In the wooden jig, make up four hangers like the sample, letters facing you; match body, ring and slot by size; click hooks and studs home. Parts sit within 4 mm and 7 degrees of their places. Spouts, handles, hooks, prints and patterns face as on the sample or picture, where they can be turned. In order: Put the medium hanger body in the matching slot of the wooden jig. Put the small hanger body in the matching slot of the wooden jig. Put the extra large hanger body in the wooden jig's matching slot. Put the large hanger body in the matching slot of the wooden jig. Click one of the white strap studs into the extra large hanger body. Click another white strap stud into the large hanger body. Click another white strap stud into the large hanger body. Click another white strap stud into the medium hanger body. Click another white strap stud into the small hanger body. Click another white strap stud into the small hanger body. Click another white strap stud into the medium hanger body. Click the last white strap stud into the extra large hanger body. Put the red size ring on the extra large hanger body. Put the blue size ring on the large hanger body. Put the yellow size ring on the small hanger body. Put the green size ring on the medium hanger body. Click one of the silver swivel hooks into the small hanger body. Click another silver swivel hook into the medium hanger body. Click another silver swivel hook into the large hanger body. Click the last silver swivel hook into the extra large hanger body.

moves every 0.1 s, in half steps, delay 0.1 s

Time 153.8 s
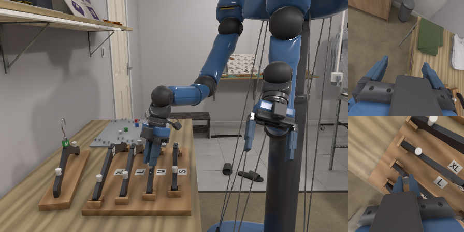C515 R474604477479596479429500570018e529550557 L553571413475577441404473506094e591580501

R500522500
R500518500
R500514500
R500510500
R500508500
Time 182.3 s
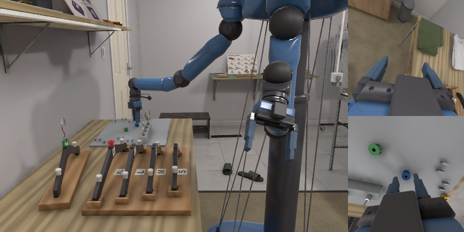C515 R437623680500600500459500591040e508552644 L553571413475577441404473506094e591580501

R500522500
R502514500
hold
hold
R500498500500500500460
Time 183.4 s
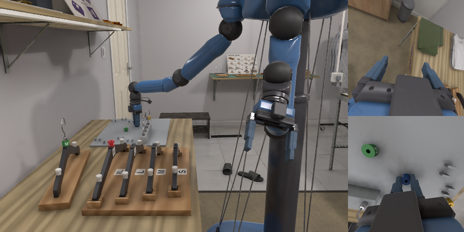C515 R437628680500600500459500591024e507551644 L553571413475577441404473506094e591580501

hold
R500482498
R499464494
R502452474500502500500
R505446452
R508446430500502500500
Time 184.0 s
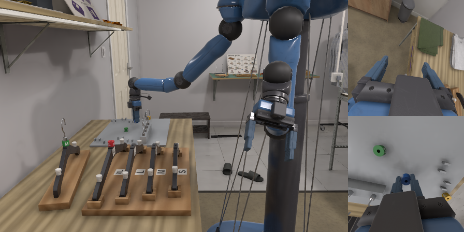C515 R437620676500600500460500592024e509554642 L553571413475577441404473506094e591580501

R510450414500504502500
R510458406501504502500
R508462403501502504500
R509466401501502506500
R509468399500504508500
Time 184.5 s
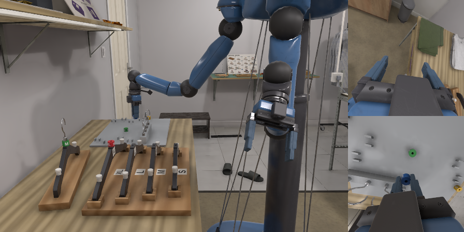C515 R440607652496600502463497593024e516564630 L553571413475577441404473506094e591580501

R509470399500504510500
R507472399498502510500
R507474399498502510500
R507476399498504510500
R509476399496504509500
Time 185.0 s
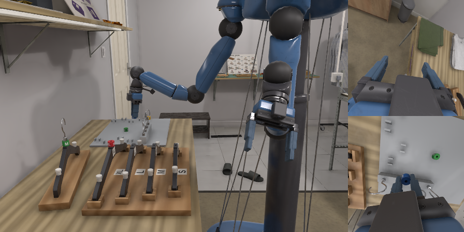C515 R442599624487599502466494594024e524570618 L553571413475577441404473506094e591580501

R509476399494502509500
R510478397494502507500
R510478397493502504500
R510478397493502504500
R510478397493502503500
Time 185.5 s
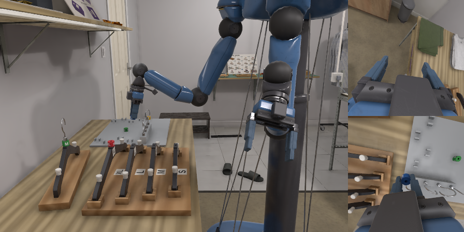C515 R445592593479598497469497595024e527572607 L553571413475577441404473506094e591580501

R510480397494502501500
R510482397494502501500
R512482398494502499500
R512482398493502496500
R512482396492504498500
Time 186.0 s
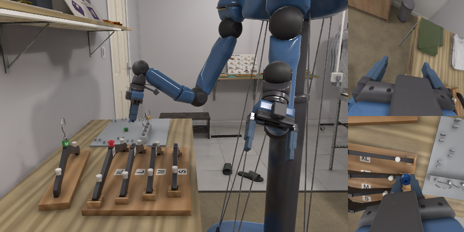C515 R448587564480598492472502596024e524569596 L553571413475577441404473506094e591580501

R512484396494504499500
R512486398495502497500
R512486396495502495500
R512490396497502493500
R514494398502502492500
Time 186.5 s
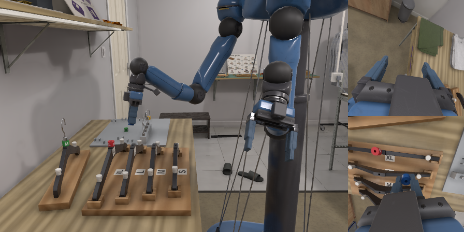C515 R451584538483598489475507596024e521564585 L553571413475577441404473506094e591580501

R514500405508502485500
R516508415513502480500
R514518433513502480500
R509530455509502486500
R503532478
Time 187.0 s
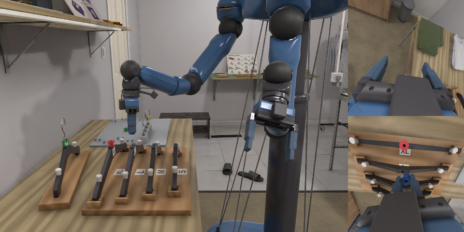C515 R455587515498600499477501597024e514549568 L553571413475577441404473506094e591580501

R501528494500500498500
R502516500
R501504502
hold
hold
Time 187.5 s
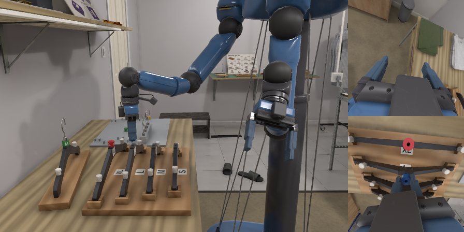C515 R455592513500600500477500597024e514547566 L553571413475577441404473506094e591580501

R500508500
R500518500
R500520500
R500518500
R500514500
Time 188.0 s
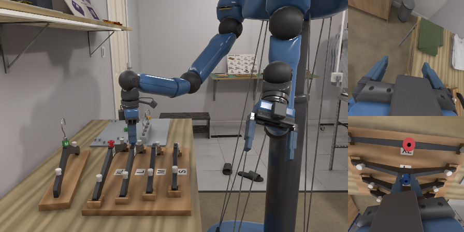C515 R455596513500600500477500597024e514547566 L553571413475577441404473506094e591580501

R500510500500500500510
hold
R500500500
hold
hold
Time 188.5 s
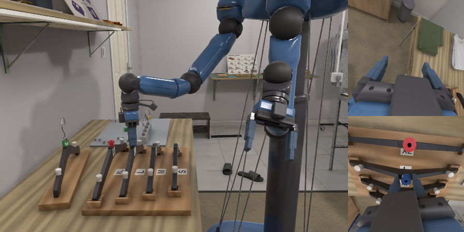C515 R455597513500600500477500597034e514548567 L553571413475577441404473506094e591580501

hold
R499484504500502502500
R497468512497504503500
R490464535497508505500
R480468557496514509500
R473476580493520511500
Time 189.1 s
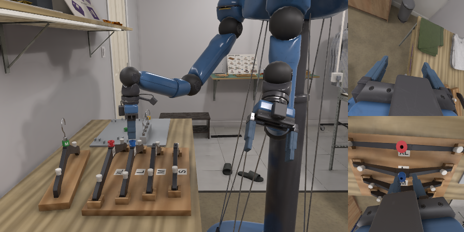C515 R453590520495600497484502599034e515552571 L553571413475577441404473506094e591580501

R471484596495522513500
R472490602497524512500
R474492603498524510500
R476496603500524508500
R478500604503526507500
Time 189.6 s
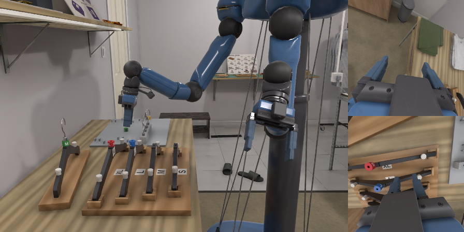C515 R445587548484599496506505600034e518562586 L553571413475577441404473506094e591580501

R480500604503526505500
R481502607503526505500
R483502607503526503500
R487504608504526501500
R488504606505526503500
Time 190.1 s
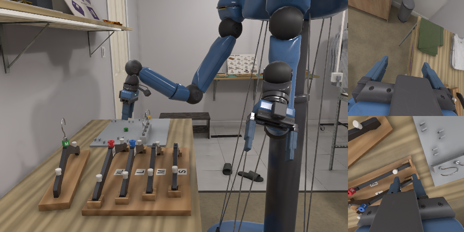C515 R440588574480598502528503596034e519566596 L553571413475577441404473506094e591580501

R489506606505526503500
R491506607505524503500
R493506607506524501500
R496506606504526501500
R498506606504526501506
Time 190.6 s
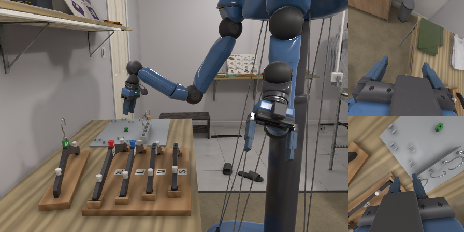C515 R438590604480597511550500586034e521568606 L553571413475577441404473506094e591580501

R500508607504526499500
R500508607504526499500
R502508607504524499500
R506508606505524497500
R508510607503524495500
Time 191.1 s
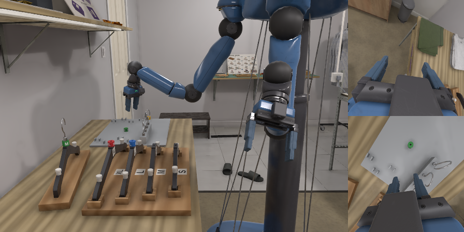C515 R438592634485597519570497572040e520568616 L553571413475577441404473506094e591580501

R508510607503524497500
R510510605503526497500
R513512604501526496500
R515512604501524496500
R515512604502524499500
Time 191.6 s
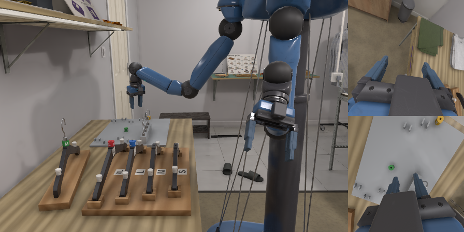C515 R441595663494597522585493553040e517565627 L553571413475577441404473506094e591580501

R517514603502524500500
R517514603501522502500
R519518603503522505500
R519518601505524505500
R522522600505524505500
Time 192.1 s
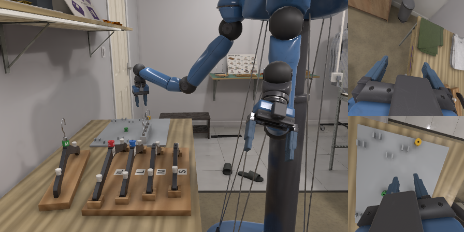C515 R446600692498597525594494533040e516561639 L553571413475577441404473506094e591580501

R522524600504522507500
R523530596504520507500
R520536589504520507500
R517544570503516507500
R512546546501510504500
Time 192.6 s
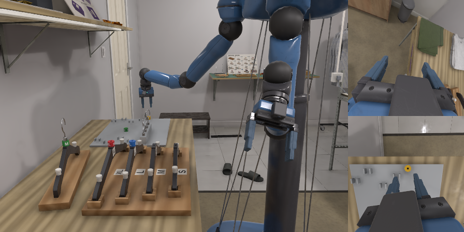C515 R452610720498596529599499511040e516554653 L553571413475577441404473506094e591580501

R505540522
R501530506
R500516500502500500500
R500504498
hold
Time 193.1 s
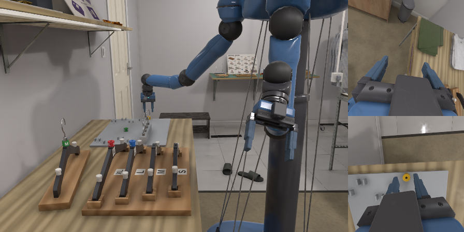C515 R453617723498596529600500509040e516553655 L553571413475577441404473506094e591580501

hold
R498516500
R498532500
R498536500
R500532500
